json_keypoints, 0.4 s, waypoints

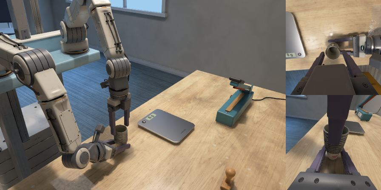R 724 35 26, -8 90 -42, 100 9 0, 46. L 725 29 111, -1 0 -100, 0 -100 0, 61. Camera 1216 -461 632, -54 69 -48, 78 63 2
{"right": {"points": [734.1, -73.0, 76.6, 691.7, 32.3, 25.8, 757.1, 38.1, 25.7]}, "left": {"points": [725.6, 28.8, 231.0, 724.7, -12.0, 111.1, 724.8, 69.2, 110.9]}}

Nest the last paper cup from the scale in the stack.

{"right": {"points": [733.9, -73.1, 76.4, 692.2, 32.4, 25.7, 756.6, 38.1, 25.6]}, "left": {"points": [725.6, 28.9, 237.3, 724.8, -11.9, 117.3, 724.8, 69.3, 117.2]}}
